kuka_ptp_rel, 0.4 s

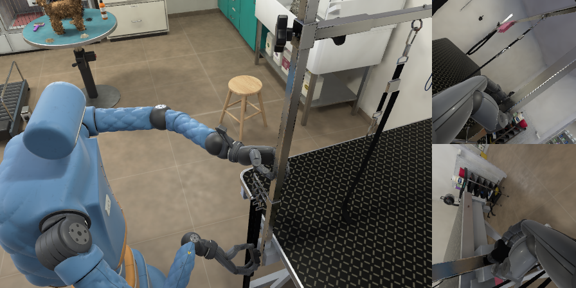R joints 37 37 -67 104 -23 -84 -143, 577 -259 897, 100 6 0, 5 -76 -65, 47, tips 19 15 123, 26 79 125, 6 78 125, -15 71 121. L joints 92 -4 -75 65 -160 23 -31, 622 -249 1300, 7 -100 2, -100 -7 -2, 19, tips 18 -30 123, 25 -65 125, 6 -65 124, -14 -65 121. Torso joints 381. Camera 305 -770 1957, 20 71 -68, 96 -28 -1

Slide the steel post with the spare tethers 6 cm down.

R: PTP_REL {A1 -0.03, A2 -0.05, A3 -0.03, A4 -0.13, A5 -0.04, A6 0.08, A7 0.06}
R: GRIP(32.3)
R: SET_thumb({thumb_x -1.0, thumb_y -0.4, thumb_z 0.8})
L: PTP_REL {A1 -6.58, A2 -0.36, A3 3.15, A4 0.74, A5 -4.97, A6 -0.46, A7 -2.53}
L: GRIP(3.9)
